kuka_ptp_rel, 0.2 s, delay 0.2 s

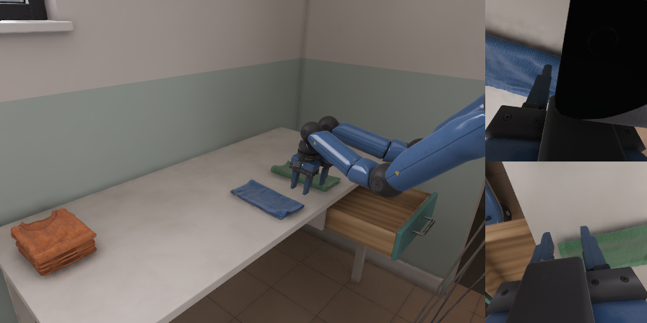R joints -16 34 71 -2 -99 -74, 629 -67 872, 10 0 -99, 99 0 10, 43. L joints -17 35 70 -2 -98 -73, 632 47 876, 11 0 -99, -99 0 -11, 43. Torso joints 667. Base. Camera 43 1069 1484, 59 -70 -40, -76 -65 2

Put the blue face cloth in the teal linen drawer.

R: PTP_REL {A1 0.30, A2 -0.71, A3 1.54, A4 0.19, A5 -0.58, A6 -0.27}
L: PTP_REL {A1 -0.48, A2 -0.29, A3 0.90, A4 -0.32, A5 -0.51, A6 0.39}
SET_base({forward 24.0, left 30.5, turn_left -0.95})
